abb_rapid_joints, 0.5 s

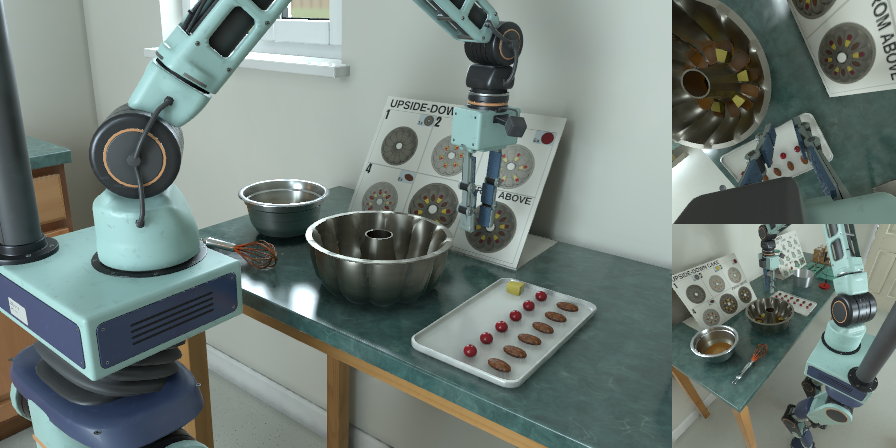R joints 38 35 19 90 -13 58 -91, 516 -221 132, -1 0 -100, 97 -25 -1, 32. Torso joints 380. Base. Camera -386 -697 473, 71 62 -34, 66 -75 0
MoveAbsJ [37.8,34.5,18.9,90.3,-12.6,57.8,-91.0], vmax, fine, tool0;
g_MoveTo 32.4;
Set_torso [380.4];
Set_base [0.0,0.0,0.0];

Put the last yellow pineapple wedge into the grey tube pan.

MoveAbsJ [42.0,46.1,18.5,78.6,-15.9,57.7,-104.5], vmax, fine, tool0;
Set_base [0.1,-0.1,0.0];
